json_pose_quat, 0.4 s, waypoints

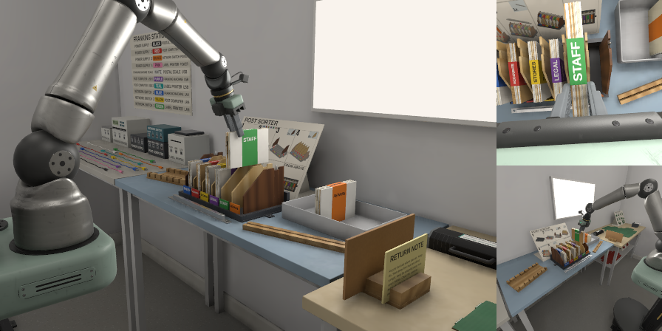R 636 202 1060, 38 1 -93, 4 -100 0, 23. Base. Camera -140 -875 1238, 59 78 -21, 80 -61 0
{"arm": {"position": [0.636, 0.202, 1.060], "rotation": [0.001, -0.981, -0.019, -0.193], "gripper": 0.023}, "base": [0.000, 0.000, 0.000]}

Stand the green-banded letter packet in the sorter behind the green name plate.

{"arm": {"position": [0.636, 0.207, 0.975], "rotation": [0.003, -0.981, -0.019, -0.193], "gripper": 0.000}}
